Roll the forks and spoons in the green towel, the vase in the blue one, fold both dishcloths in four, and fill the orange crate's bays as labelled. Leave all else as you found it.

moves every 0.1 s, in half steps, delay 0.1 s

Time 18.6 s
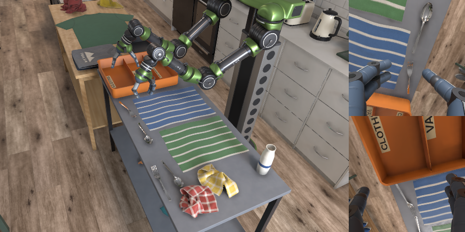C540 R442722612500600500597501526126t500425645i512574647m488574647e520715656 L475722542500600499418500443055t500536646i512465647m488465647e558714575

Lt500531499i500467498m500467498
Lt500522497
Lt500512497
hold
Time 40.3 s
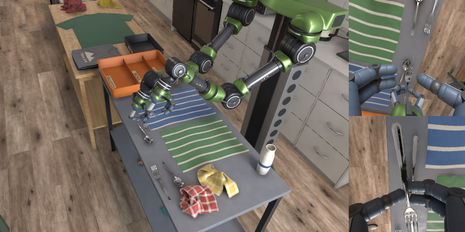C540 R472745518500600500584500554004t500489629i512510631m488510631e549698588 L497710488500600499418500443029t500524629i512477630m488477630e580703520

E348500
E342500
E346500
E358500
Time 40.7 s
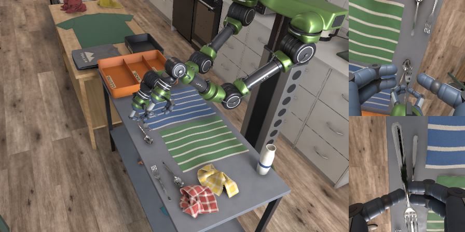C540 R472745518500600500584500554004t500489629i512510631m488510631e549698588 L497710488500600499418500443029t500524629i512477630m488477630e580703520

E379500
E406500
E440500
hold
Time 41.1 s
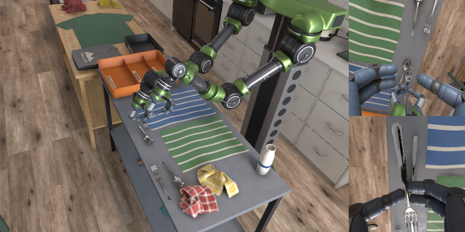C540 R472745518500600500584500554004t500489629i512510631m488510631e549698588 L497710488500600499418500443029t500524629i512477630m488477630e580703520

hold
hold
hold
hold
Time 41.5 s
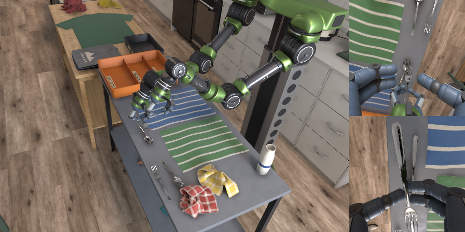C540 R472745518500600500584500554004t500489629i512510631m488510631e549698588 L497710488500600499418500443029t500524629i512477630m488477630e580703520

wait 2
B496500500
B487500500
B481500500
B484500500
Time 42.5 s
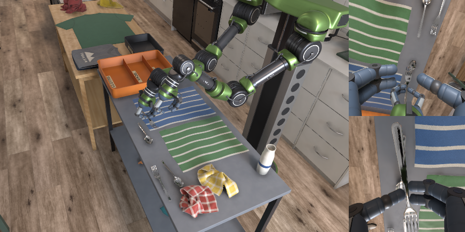C540 R479744521499600500584501554004t500489629i512510631m488510631e555698590 L504709492499600499418499443029t500524629i512477630m488477630e586703523

hold
hold
hold
hold
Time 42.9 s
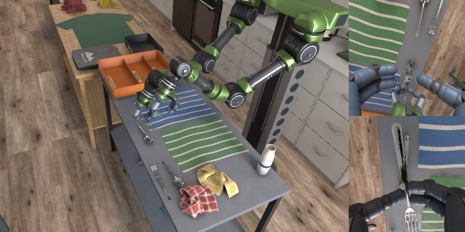C540 R477745520500600500584500554004t500489629i512510631m488510631e555698590 L502710491500600499418500443029t500524629i512477630m488477630e585703523

hold
hold
hold
Rt500502499i500497498m500497498
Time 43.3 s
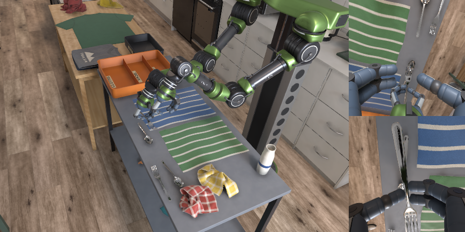C540 R478746520500600500584500554004t500489629i512510631m488510631e555698590 L502710491500600499418500443029t500524629i512477630m488477630e585703523

B500501500
B500509500
B500523500
B500534499
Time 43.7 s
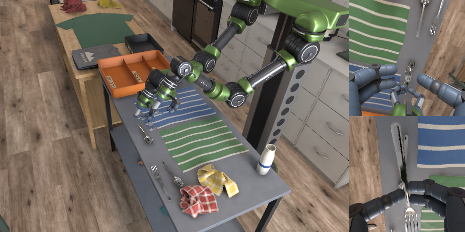C540 R478745520500600499584500554004t500489629i512510630m488510631e556698589 L503710491500600499418500443029t500524629i512477630m488477630e586703522

B500535499
B500527500
hold
hold
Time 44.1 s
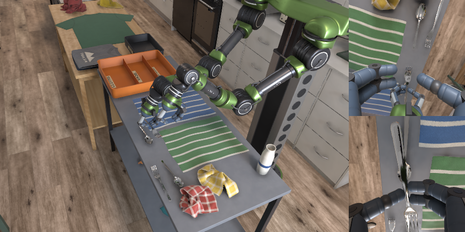C540 R485745505500600500584500554004t500489629i512510630m488510631e561698577 L509711476500600500418500443029t500524629i512477630m488477630e592703509

hold
hold
hold
hold
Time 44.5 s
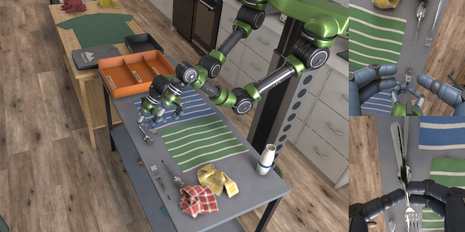C540 R483745509500600499585500553004t500489629i512510630m488510631e561698577 L508710480500600499418500443029t500524629i512477630m488477630e591703510

hold
hold
hold
hold
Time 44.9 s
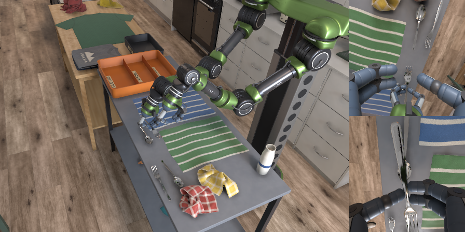C540 R484745506500600500584500554004t500489629i512510630m488510631e561698576 L509710477500600500418500443029t500524629i512477630m488477630e592703509

hold
hold
hold
B500505500
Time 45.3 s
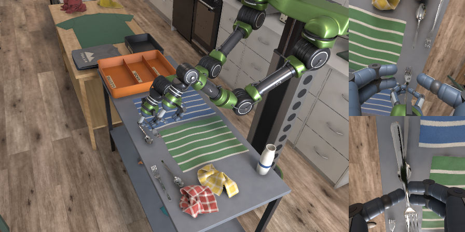C540 R484745507500600500584500554004t500489629i512510630m488510631e561698577 L509710478500600499418500443029t500524629i512477630m488477630e592703509

B502518500
B503531500
B503536500
B502530500
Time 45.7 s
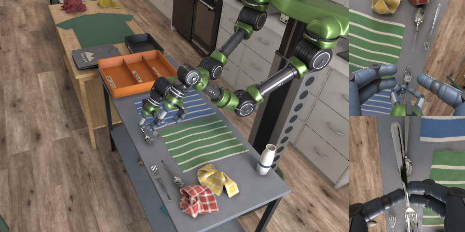C540 R486745502500600499584500554004t500489629i512510630m488510631e564698570 L510710473500600499418499443029t500524629i512477630m488477630e594703503

B502516500
hold
hold
hold
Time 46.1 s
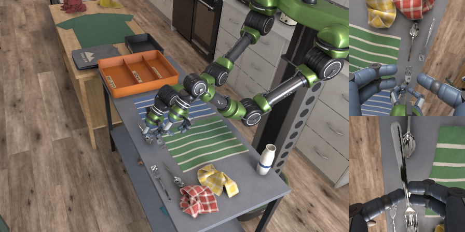C540 R490745490499600501584500554004t500489629i512510630m488510631e566698562 L515711461500600500418500443029t500524629i512477630m488477630e597703495

hold
hold
hold
hold
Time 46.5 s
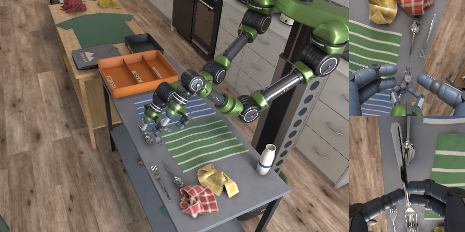C540 R489745493500600500584500554004t500489629i512510630m488510631e566698563 L513710464500600499418500443029t500524629i512477630m488477630e596703496

hold
hold
hold
hold
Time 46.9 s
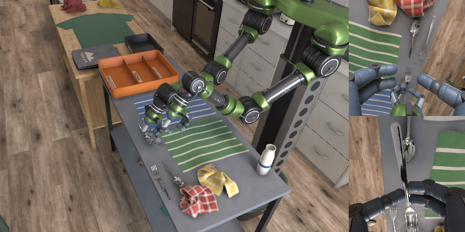C540 R489745493500600500584500554004t500489629i512510630m488510631e566698562 L514710463500600499418500443029t500524629i512477630m488477630e596703495

hold
R533502511500502500500 L499512493t500499500
R562506522500504500500 L496524485t500495498i500504499m500504499
R584512528500504500500t500503499i500498500 L494534480t500498499i500501500m500501500
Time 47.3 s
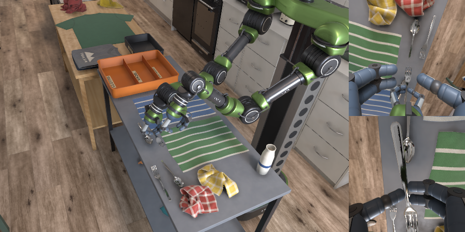C540 R490745493500600500585500553004t500489629i512510630m488510631e567699563 L513711463500600499418500443029t500524629i512477630m488477630e596703495

R588510530500506500500 L492536479t500493497i500505498m500505498
R589510530 L492536479499502502500t500502502i500500501m500500501
R588512530500506500500 L492536479t500502502i500499501m500499501
R588512530 L493536477
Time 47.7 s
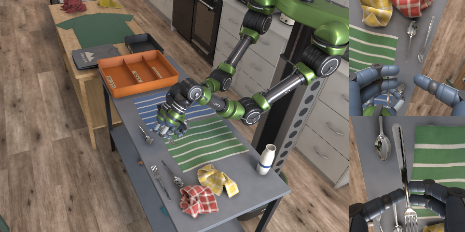C540 R505748498499600500586501551004t500489629i512510631m488510631e578714568 L512717459500600499418500443021t500519627i512481629m488481629e598704494

R588512530501506498500 L491536476
R588512530501506498500 L491538476
R588512530501506498500 L492536479
R588512530 L492536479499502502500
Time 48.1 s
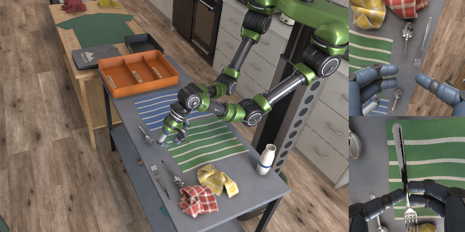C540 R520750503499600499588501548004t500489629i512510631m488510631e588724574 L510724454500600499417500444026t500522629i512479630m488479630e599705492

R588512530501504498500 L492536479
R588512530501506498500 L493536477
R588512530 L492536479
R587512527500506500500 L492536479
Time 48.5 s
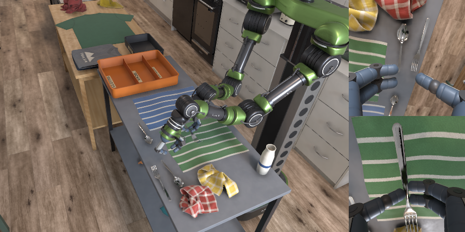C540 R536752508500600500589500545004t500489629i512510631m488510631e598731581 L508731450499600499417499445026t500522629i512479630m488479630e599705490

R586512529 L492536479
R588512530500506500500 L493536477499502502500
R588512530 L493536477
R584514528501504498500 L492536479
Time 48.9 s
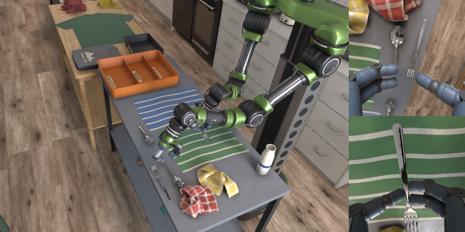C540 R551755512499600499591501542004t500489629i512510631m488510631e607736588 L506738446499600499417499445026t500522630i512479630m488479630e599704489

R576516526501504498500 L491536481
R566520524 L491538482501500503500
R555524523 L492538483
R547528522500502500500 L492538483498500504500
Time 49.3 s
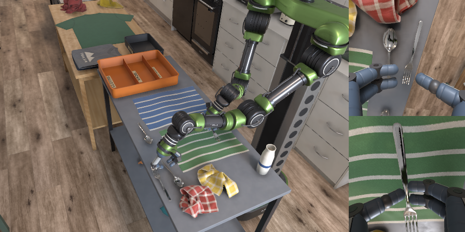C540 R565758517500600500592500540004t500489629i512510631m488510631e614739595 L505745442499600499416499445026t500522630i512479630m488479630e599702487

R540530518 L494538484
R534528516 L495538487
R528528515501500498500 L496536489499500502500
R523526513 L497530492
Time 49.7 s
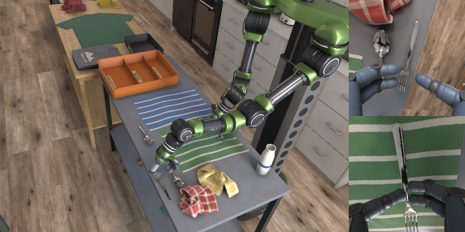C540 R573763520499600499592501539004t500489629i512510631m488510631e617741602 L503752439498600499416497445026t500522630i512479630m488479630e598700485

R515522509 L498524495
R509518504 L501518498
R505518503t500503498i500497498m500498499 L502514501
R502516501 L503514503
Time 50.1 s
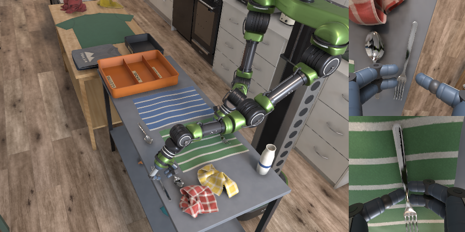C540 R576767522500600500592500539004t500489629i512510631m488510631e619742605 L502757437497600499416497445026t500522630i512479630m488479630e597699484

R501516503 L501514503
R501514503 L501514503
R501514503 L501512503
R502510501
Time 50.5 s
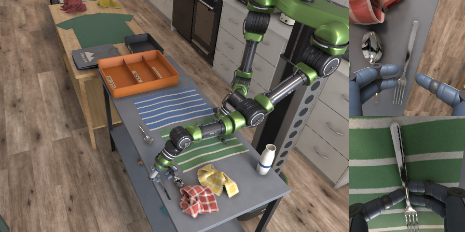C540 R576770522500600500592500539004t500489629i512510631m488510631e619742606 L502760437497600499416497445026t500522630i512479630m488479630e597698484

L503502503
hold
hold
hold
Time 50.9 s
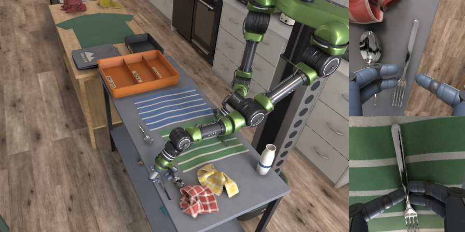C540 R576772521500600500592500539004t500489629i512510631m488510631e620742606 L502762437497600499416497445026t500522630i512479630m488479630e597698484

hold
hold
R499500502
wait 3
Rt500502499i500498499m500498499
Rt500501500i500499500m500499500
Rt500499500i500501500m500501500
Rt500498500i500502500m500502500
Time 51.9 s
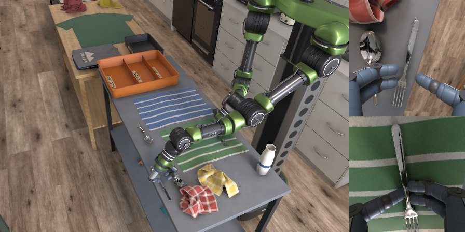C540 R576772521500600500592500539005t500489629i512510631m488510631e619742606 L502762437497600499416497445026t500522630i512479630m488479630e597698484

Rt500497500i500504500m500504500
Rt500496500i500505500m500505500
Rt500492500i500509500m500509500
hold
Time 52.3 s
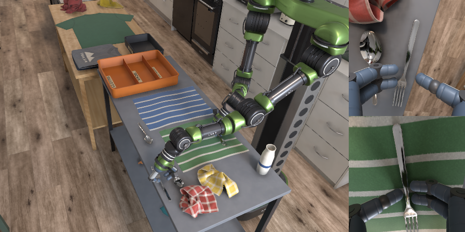C540 R576772521500600500592500539013t500485629i512514631m488515631e619742606 L502762437497600499416497445026t500522630i512479630m488479630e597698484

Rt500495500
Rm500502500
hold
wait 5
R502492501
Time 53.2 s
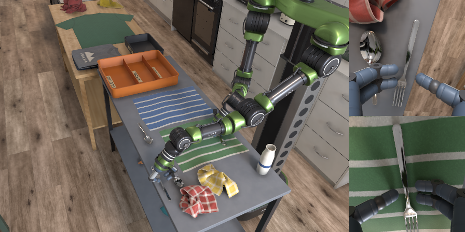C540 R576772521500600500592500539025t500479629i512521631m488521631e619742606 L502762437497600499416497445026t500522630i512479630m488479630e597698484

R502484501
R502476501
R499474502
R495474502
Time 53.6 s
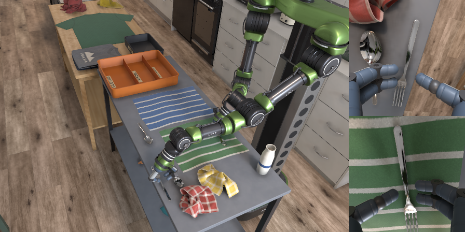C540 R576769521500600500592500539025t500479629i512521631m488521631e619742606 L502762437497600499416497445026t500522630i512479630m488479630e597698484

R490472502t500499500
R479466503
R467462505
R457458507
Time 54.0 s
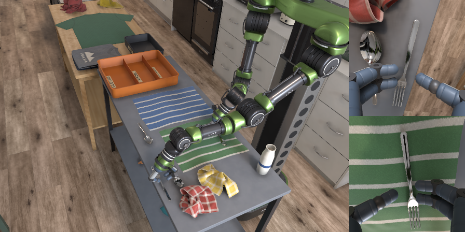C540 R573764522500600500592500539026t500478629i512521631m488521631e618741604 L502762437497600499416497445026t500522630i512479630m488479630e597698484

R450454508
R441456508
R436460505
R426472503
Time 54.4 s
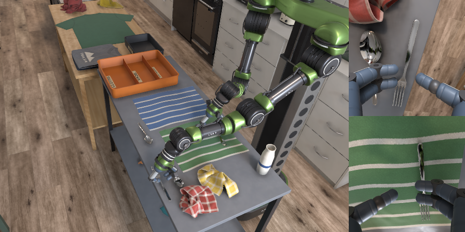C540 R563757523501600500592500539026t500478629i512521631m488521631e615740599 L502762437497600499416497445026t500522630i512479630m488479630e597698484

R418480502
R408488499
R404494497
R401498496
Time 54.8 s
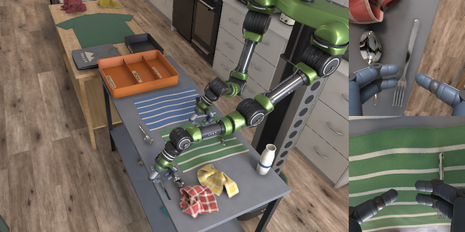C540 R548753522501600500592499539026t500478629i512521631m488521631e608738594 L502762437497600499416497445026t500522630i512479630m488479630e597698484

R400498498499502502500
R400498498
R400498498
R400498498
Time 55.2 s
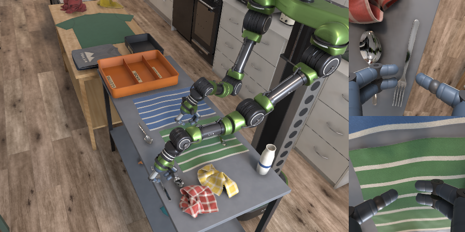C540 R530753522501600500592499539026t500478629i512521631m488521631e599734588 L502762437497600499416497445026t500522630i512479630m488479630e597698484

R401498496
R401498496
R401498496
R400498498
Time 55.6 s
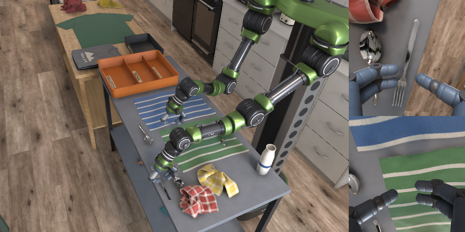C540 R512754521501600500592499538026t500478629i512521631m488521631e588729584 L502762437497600499416497445026t500522630i512479630m488479630e597698484

R401498496499502502500
R405498496
R411498496
R425502496
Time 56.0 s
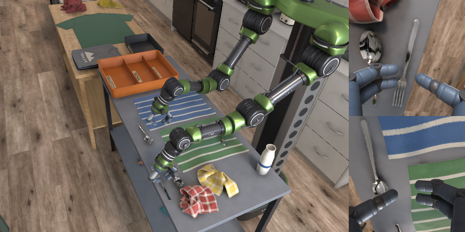C540 R494754519501600500593499538026t500478629i512521631m488521631e577720580 L502762437497600499416497445026t500522630i512479630m488479630e597699484

R438504496
R450508494
R456508495
R460510495
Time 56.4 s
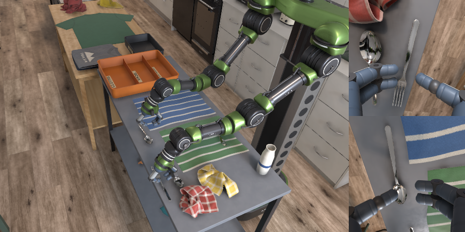C540 R483755518501600500593499538026t500478629i512521631m488521631e568712577 L502762437497600499416497445026t500522630i512479630m488479630e597699484

R462508496
R475506497
hold
R499498502
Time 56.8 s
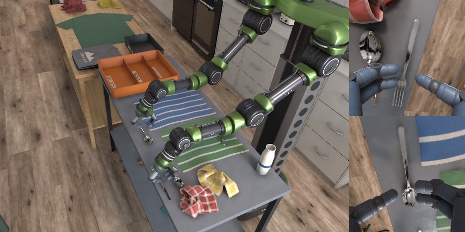C540 R476757517500600500593500538026t500478629i512521631m488521631e563706575 L502762437497600499416497445026t500522630i512479630m488479630e597699484

hold
hold
L504498502
R502508501e495502497 L504508502e496502498
R502522501e495516497 L504520502e496516498
